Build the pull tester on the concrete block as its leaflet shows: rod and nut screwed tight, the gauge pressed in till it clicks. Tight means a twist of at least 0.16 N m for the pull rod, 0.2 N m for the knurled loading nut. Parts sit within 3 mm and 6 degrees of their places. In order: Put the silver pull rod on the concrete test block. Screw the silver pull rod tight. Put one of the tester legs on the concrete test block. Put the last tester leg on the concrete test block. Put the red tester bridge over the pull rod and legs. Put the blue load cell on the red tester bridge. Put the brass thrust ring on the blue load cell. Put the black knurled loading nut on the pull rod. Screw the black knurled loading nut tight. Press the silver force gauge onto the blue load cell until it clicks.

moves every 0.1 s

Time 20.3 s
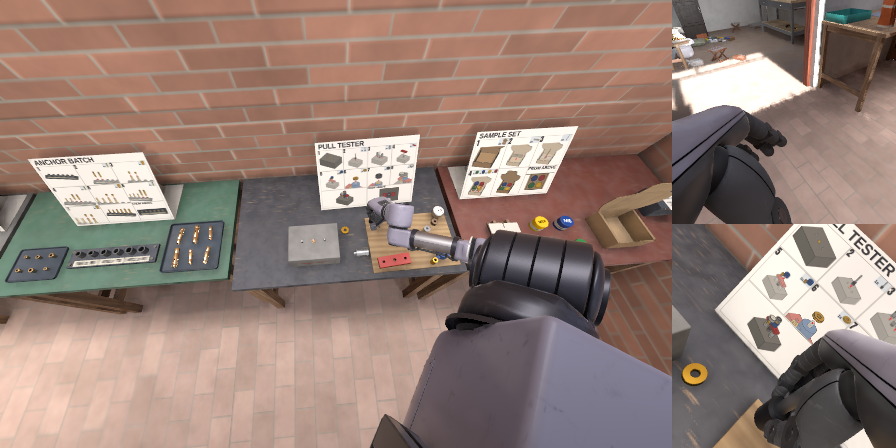C563 R536712361501600500458500591017t516531624i522565626m505562625r488557622l470558610e607633293 L445693172451586515518493598096t515512623i526395624m505394625r484394622l460398603e533640134 E441563

R461473487500459501500
R464475489499459501500
R466476490499460501500t503526490
R469478490500462500500
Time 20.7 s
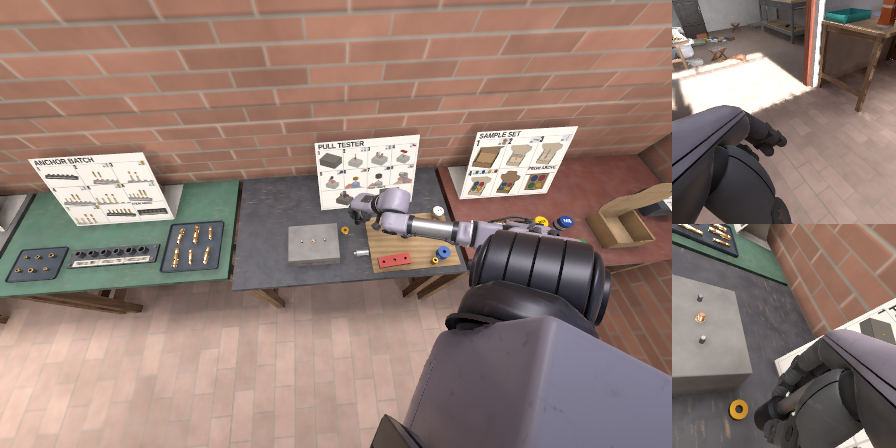C563 R521702356500600500416500554017t516531624i522565626m505562625r488557622l470558610e607628302 L445693172451586515518493598096t515512623i526395624m505394625r484394622l460398603e533640134 E441563

R469480489500462500500
R469481490499464500500
R468481490499462501500
R466482490499461501500
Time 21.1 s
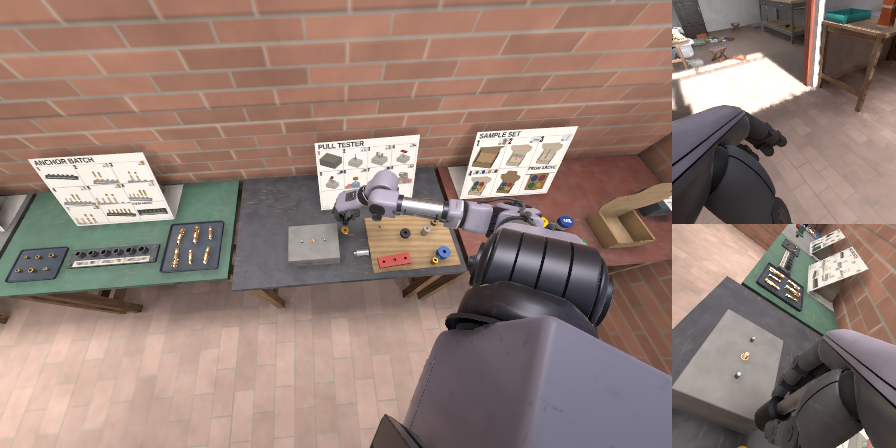C563 R509695352501600501400500504017t515531624i522564626m505562625r488557622l470558610e601626312 L445693172451586515518493598096t515512623i526395624m505394625r484394622l460398603e533640134 E441563

R462484488499459500500
R459487487499459500500
R457494486499459500500
R458502486499461500500
